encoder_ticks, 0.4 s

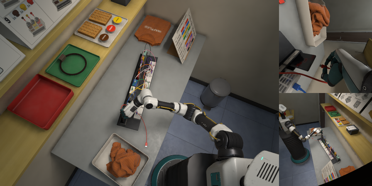R joints 19 43 96 70 -63 -89, 571 -395 198, 70 -18 -69, 23 97 -2, 2, tips 17 34 107, 18 57 109, 7 45 64, -10 43 57, -22 42 51. Torso joints 420. Base. Camera 437 31 1352, 2 -45 -89, -100 -9 2
2262,2537,3146,2842,1331,1032,2,17,34,107,18,57,109,7,45,64,-10,43,57,-22,42,51,420,0,0,2048

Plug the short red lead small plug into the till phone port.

2271,2528,3103,2884,1309,995,0,17,39,105,19,52,106,7,45,63,-11,43,57,-21,42,51,420,0,0,2048
